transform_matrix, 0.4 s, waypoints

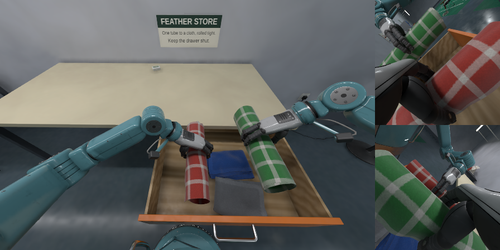R 424 -239 903, 0 15 -99, 0 99 15, 70, tips 15 0 124, 21 85 125, 4 85 126. L 414 -32 830, 0 -14 -99, 1 99 -14, 69, tips 15 -5 124, 21 -89 125, 4 -90 125. Base. Head 0 49. Camera 185 0 1268, 66 0 -75, 0 -100 0
right matrix: -1.000 0.002 0.001 0.424 0.002 0.989 0.146 -0.239 0.000 0.146 -0.989 0.903; gripper: 0.070; thumb: 0.015 0.000 0.124; index: 0.021 0.085 0.125; middle: 0.004 0.085 0.126
left matrix: -1.000 0.006 -0.004 0.414 0.007 0.990 -0.138 -0.032 0.003 -0.138 -0.990 0.830; gripper: 0.069; thumb: 0.015 -0.005 0.124; index: 0.021 -0.089 0.125; middle: 0.004 -0.090 0.125
base: 0.000 0.000 0.000
head: 0.002 0.851

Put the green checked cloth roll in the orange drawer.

right matrix: -1.000 0.002 0.001 0.424 0.002 0.989 0.146 -0.239 -0.001 0.146 -0.989 0.903; gripper: 0.055; thumb: 0.015 0.017 0.125; index: 0.020 0.075 0.125; middle: 0.004 0.079 0.125
left matrix: -1.000 0.007 -0.001 0.411 0.007 0.990 -0.139 -0.047 0.000 -0.139 -0.990 0.764; gripper: 0.054; thumb: 0.016 -0.021 0.124; index: 0.021 -0.080 0.125; middle: 0.004 -0.084 0.125
